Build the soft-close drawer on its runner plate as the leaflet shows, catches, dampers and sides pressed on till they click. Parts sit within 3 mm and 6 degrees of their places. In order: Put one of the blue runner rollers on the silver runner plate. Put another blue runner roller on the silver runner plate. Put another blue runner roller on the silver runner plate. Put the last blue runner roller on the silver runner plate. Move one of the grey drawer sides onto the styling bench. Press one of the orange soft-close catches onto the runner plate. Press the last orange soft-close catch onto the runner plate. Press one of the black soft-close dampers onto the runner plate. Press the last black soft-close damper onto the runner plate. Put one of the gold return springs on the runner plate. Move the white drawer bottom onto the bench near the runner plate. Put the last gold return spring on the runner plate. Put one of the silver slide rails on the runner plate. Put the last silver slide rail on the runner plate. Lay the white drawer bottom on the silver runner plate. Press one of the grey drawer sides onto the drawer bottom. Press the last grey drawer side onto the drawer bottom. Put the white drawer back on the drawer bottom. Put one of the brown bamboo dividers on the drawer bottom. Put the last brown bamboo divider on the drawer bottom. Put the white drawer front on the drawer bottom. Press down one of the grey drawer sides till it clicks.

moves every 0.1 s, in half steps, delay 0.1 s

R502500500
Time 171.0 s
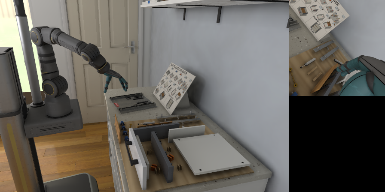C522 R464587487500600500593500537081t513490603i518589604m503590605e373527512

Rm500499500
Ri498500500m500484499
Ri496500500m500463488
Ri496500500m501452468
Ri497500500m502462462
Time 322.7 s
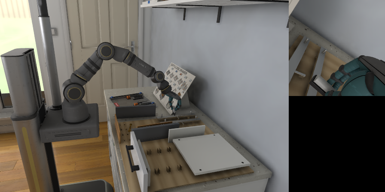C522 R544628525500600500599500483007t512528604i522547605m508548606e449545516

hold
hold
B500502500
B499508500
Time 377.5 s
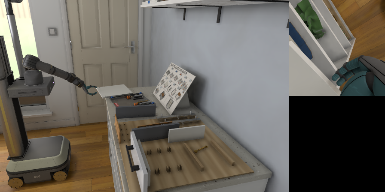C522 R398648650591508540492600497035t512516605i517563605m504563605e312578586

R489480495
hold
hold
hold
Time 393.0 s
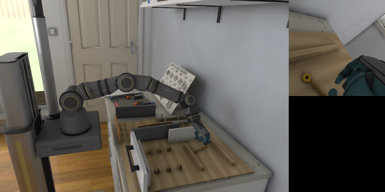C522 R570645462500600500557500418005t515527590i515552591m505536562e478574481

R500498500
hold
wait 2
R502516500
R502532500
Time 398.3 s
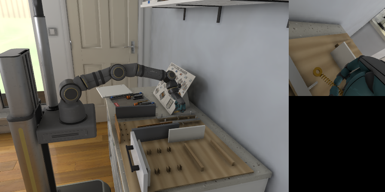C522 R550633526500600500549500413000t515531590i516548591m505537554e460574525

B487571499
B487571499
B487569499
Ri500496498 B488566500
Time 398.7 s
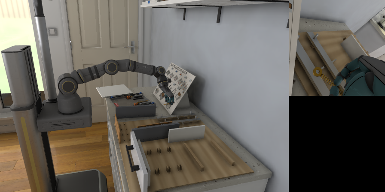C522 R538633553500600500549500413000t515531590i516548591m505537554e448574552

B489562500
B490557499
B491551499
B492543499
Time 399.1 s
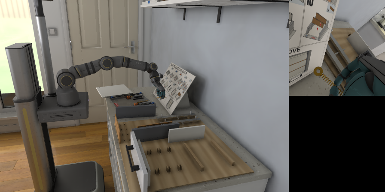C522 R527633577500600500549500413000t515531590i515548591m505537554e437574576

B493534500
B495524500
B497514500
hold
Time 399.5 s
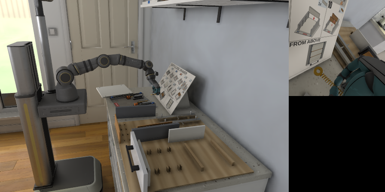C522 R520633590500600500549500413000t515531590i515548591m505537554e430574589

hold
hold
hold
R480508518504502502500
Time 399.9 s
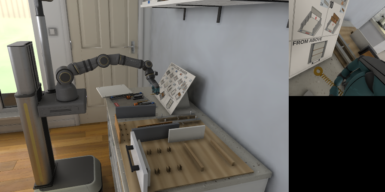C522 R520633591500600500549500413000t515531590i515548591m505537554e430574591

R458520541506504501500
R431532568514506502500
R411542588519508504500
R398548600525510505500
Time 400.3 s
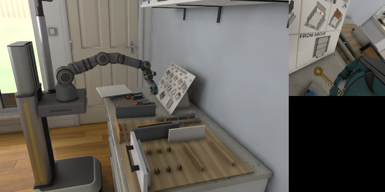C522 R515636596500600503548503412000t515531590i515548591m505537554e427570593

R391552607527512507500
R395550602527512507500
R404546593523512507500
R420538577519508506500
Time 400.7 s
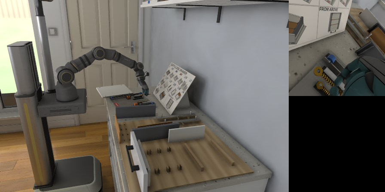C522 R499643612498599516542516411000t515531590i515548591m505537554e420562598

R438528559513506505500
R460518539
R478510521
hold
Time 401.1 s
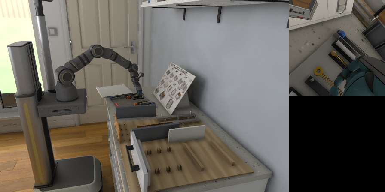C522 R488648623497597524538524411000t515531590i515548591m505537554e416560601

hold
hold
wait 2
R502502496502496502500
R502508496502492502500
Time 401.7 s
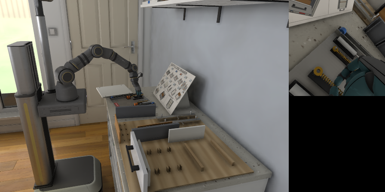C522 R487649625496597525538524411000t515531590i515548591m505537554e416560602

R502510496502492502500
R502512496
R502512498
R500514498
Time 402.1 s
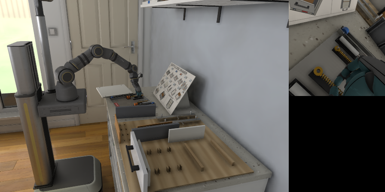C522 R487650624495597526541526412000t515531590i515548591m505537554e417560601

R500514498
R500514498
R500512498
R500512498
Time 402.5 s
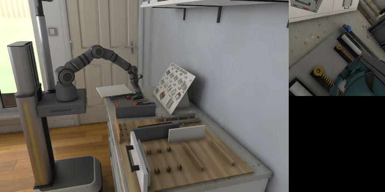C522 R487653624494597526541526413000t515531590i515548591m505537554e417561601

R500510498
hold
hold
hold
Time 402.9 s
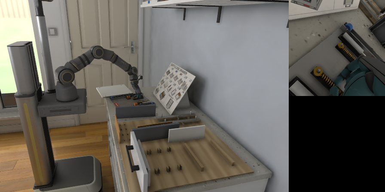C522 R487655624494596526541526413000t515531590i515547591m505537554e417562602

Rt501503499
Rt500501500i500499499
Rt500499500i500501500
hold
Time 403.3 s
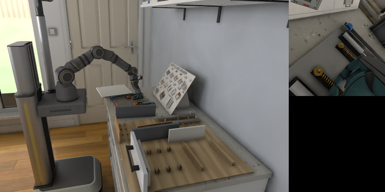C522 R487655624494597526541526413000t515531590i515547591m505537554e417562602

Rt500498500i500502500
Rt500497500i500503500
hold
Rt500499500
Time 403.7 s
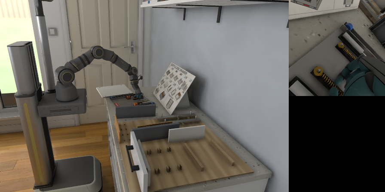C522 R487655624494597526541526413002t515529590i515549591m505537554e417562602

R502498500
R502490500
R500476500m500500501
R500460498t500499500m500499504
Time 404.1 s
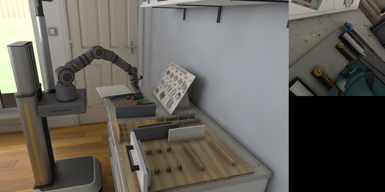C522 R487654624494597526541526413004t515528590i515551591m505537554e417562602

R500446498m500500505
R500452498m500500505
R500466498m500500505
hold
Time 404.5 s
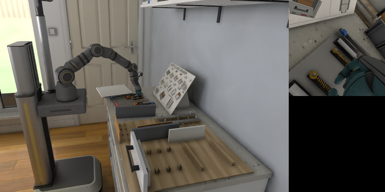C522 R487647624494596526541526413004t515527590i515551591m505537559e416558601

hold
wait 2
Ri499501501
Rt500496505i499506507m500500505
Rt500484512i499518513m499504521
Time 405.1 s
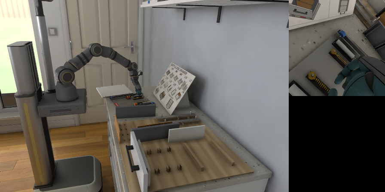C522 R487646624494596526541526413005t515527590i515552592m505537562e415557600

Rt500474514i502530513m498525538
Rt500468509i503529507m500544537
Rt498478503i505520500m501546523
Rt498487499i504509498m502530507
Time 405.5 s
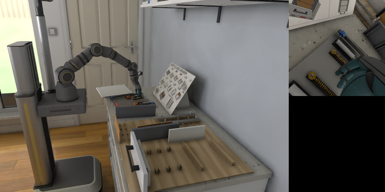C522 R487646624494596526541526413062t515499605i516583606m504564603e415558600

Rt498494499i503504499m501517501
hold
Rm500505500
R502496500500496500500t500504501i500493501m500495499
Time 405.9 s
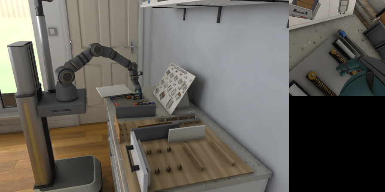C522 R487646624494597526541526413081t513490603i520589604m505589606e415558600

R506490497500484498500t500510501i500488501m500489499
R508482497498470498500t500515501i500488501m500489500
R509474495498454496500t500513500i500489500m500488500
R511470493498440496500t500511500i500489500m500488501
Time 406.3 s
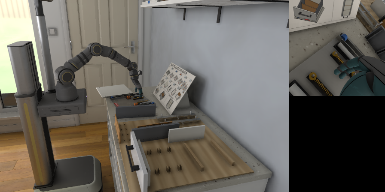C522 R488644624493597524549525417064t513501605i520577606m505579605e415557600

R511470495497432494500t500511500i500489500m500488500
R511470495495426494500t500506500i500490500m500489500
R511472495495424492500t500505500i500495500m500495500
R509472495495424492500t500503500i500496500m500496500
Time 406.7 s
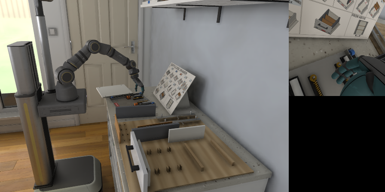C522 R489640623487597519576522439041t513512605i520565606m505565605e413551596

R509472495495424494500t500503500
R509472495495422494500t500499500m500499500
R509472495495422494500t500504499i500497499m500497499
R509472495497422494500t500502500i500500499m500499500
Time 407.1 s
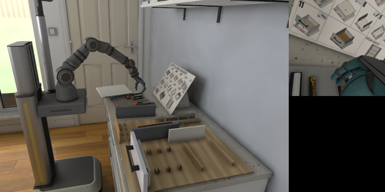C522 R491636622484598510595518474036t513514605i520562606m505563605e412547590

R509470495497424494500t500504500i500498500m500498500
R511468493497428494500t500501500i500501500m500501500
R511468493497434494500
R511470493497444494500i500501500
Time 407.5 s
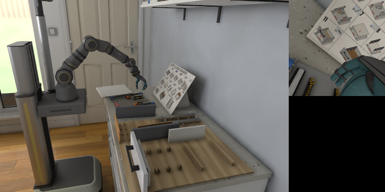C522 R492632621485599502598515513032t513517604i520561605m505561605e413544582

R508478495500462496500
hold
R502494498
hold
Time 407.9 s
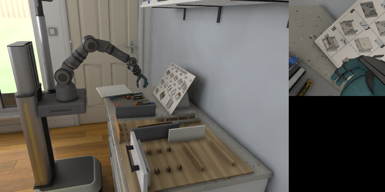C522 R493628621487599498594513533033t513517604i520562605m505562605e414544576

hold
hold
B500499500
B502493500
B504483500
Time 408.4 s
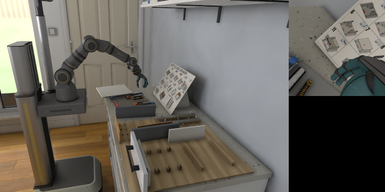C522 R493628620487599499593513533033t513517604i520562605m505562605e414544575

B506471500
R504500496500500500500 B509460500
B511451500
B513444499
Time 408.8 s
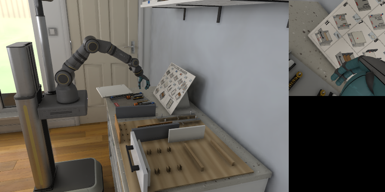C522 R498628611487599498594513533033t513517604i520562605m505562605e419544565

B514438499
B515434500
B515433500
B515433500
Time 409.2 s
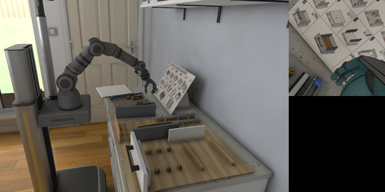C522 R510628587487599498594513533033t513517604i520562605m505562605e431544542

B514435500
B513439500
B512446499
B510454499
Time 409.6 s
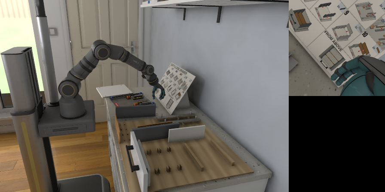C522 R523628562487599498594513533033t513517604i520562605m505562605e444544518

B508463500
B506474500
B504485500
hold
